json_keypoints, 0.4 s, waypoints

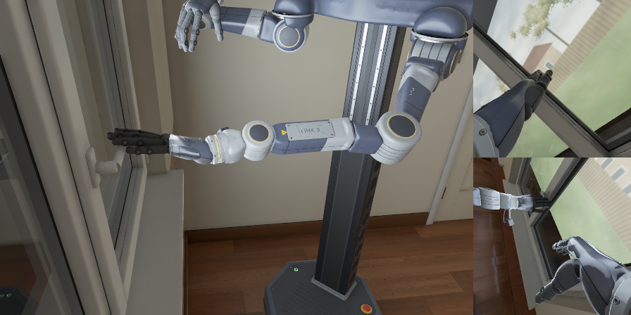R 411 -269 1462, 0 0 -100, 100 0 0, 96, tips 15 -12 123, 21 106 124, 4 106 125, -13 107 122, -28 104 102. L 758 -122 1286, 69 -33 -64, -43 52 -74, 34, tips 56 -104 74, 25 -150 88, 4 -156 99, -18 -146 96, -39 -121 88. Camera 1149 427 1730, -66 -53 -52, -63 78 0
{"right": {"points": [411.4, -269.3, 1582.2, 353.3, -269.3, 1462.2, 469.3, -269.2, 1462.2], "thumb": [14.9, -12.0, 123.1], "index": [21.1, 105.6, 124.2], "middle": [3.9, 106.3, 125.3], "ring": [-12.6, 106.7, 121.6], "little": [-28.2, 104.3, 102.2]}, "left": {"points": [674.5, -82.0, 1362.1, 746.3, -107.9, 1265.7, 769.4, -136.1, 1305.7], "thumb": [55.8, -103.6, 74.3], "index": [25.0, -149.5, 88.4], "middle": [3.9, -156.0, 98.7], "ring": [-17.8, -146.2, 96.2], "little": [-39.3, -121.2, 87.6]}}

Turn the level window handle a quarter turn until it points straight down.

{"right": {"points": [413.6, -270.4, 1581.3, 355.4, -270.4, 1461.3, 471.4, -270.4, 1461.2]}, "left": {"points": [688.0, -76.0, 1330.7, 771.1, -79.2, 1242.0, 785.4, -108.1, 1265.3], "thumb": [56.5, -103.7, 74.4], "index": [28.2, -142.0, 98.1], "middle": [4.4, -152.5, 102.2], "ring": [-17.3, -144.7, 97.9], "little": [-39.7, -122.9, 85.1]}}
